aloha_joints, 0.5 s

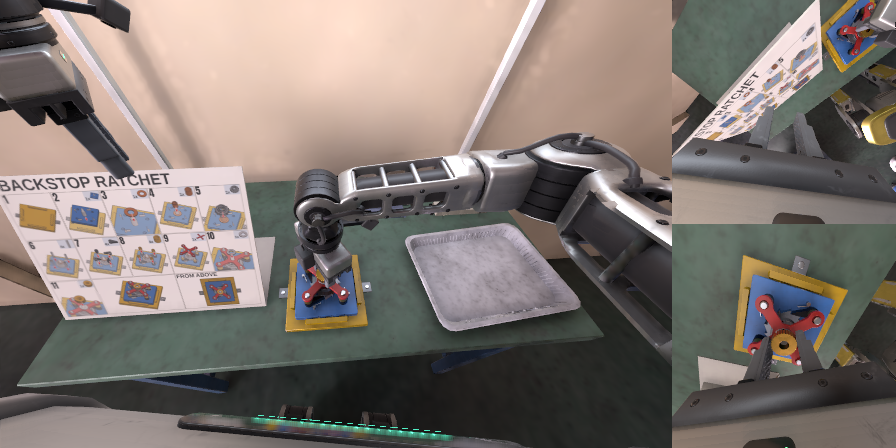R joints 80 8 -98 103 -101 83 149, 332 43 86, 0 0 -100, -80 -61 0, 33. L joints 138 69 -114 116 114 -102 -1, 346 304 332, 0 0 -100, -73 -68 0, 30. Torso joints 472. Base. Head 4 50. Camera 117 5 500, 64 4 -77, 7 -100 0
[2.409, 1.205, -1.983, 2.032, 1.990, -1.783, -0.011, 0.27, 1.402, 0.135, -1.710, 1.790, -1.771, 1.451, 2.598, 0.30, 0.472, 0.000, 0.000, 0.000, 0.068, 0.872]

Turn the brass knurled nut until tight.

[2.409, 1.205, -1.984, 2.032, 1.989, -1.783, -0.011, 0.27, 1.403, 0.132, -1.706, 1.785, -1.763, 1.453, 2.592, 0.40, 0.472, 0.000, 0.000, 0.000, 0.065, 0.872]
